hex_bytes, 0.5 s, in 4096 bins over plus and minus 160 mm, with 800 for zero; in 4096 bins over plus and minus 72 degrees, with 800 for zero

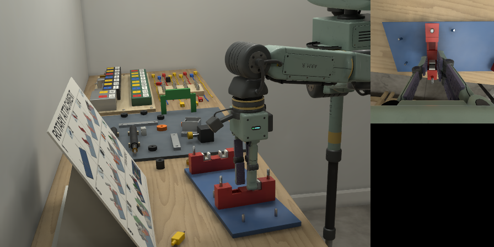R 111 417 981, -1 100 0, -25 0 97, 21. Base. Camera 483, -1 29 96, 100 5 0

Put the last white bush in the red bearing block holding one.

84894459380A7EB86ED22800800800
